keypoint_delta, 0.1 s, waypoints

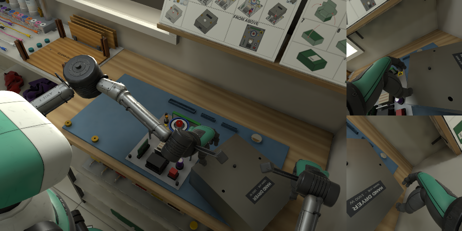R 370 661 334, 13 99 1, 49 -7 87, 59, tips 15 12 124, 23 85 125, 6 85 125, -10 40 66, -21 39 59. L 134 662 441, 25 97 5, -43 16 -89, 61, tips 15 -10 124, 24 -85 125, 7 -86 125, -10 -40 66, -22 -39 59. Base. Camera 811, 3 75 66, 100 -4 0

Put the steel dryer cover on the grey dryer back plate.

R462500462474505520527496489t500495500i500501500m500501500r500500500l501500500 L544500544466502498521501467t500502500i500499500m500499500r500500500l500500500 B500500500
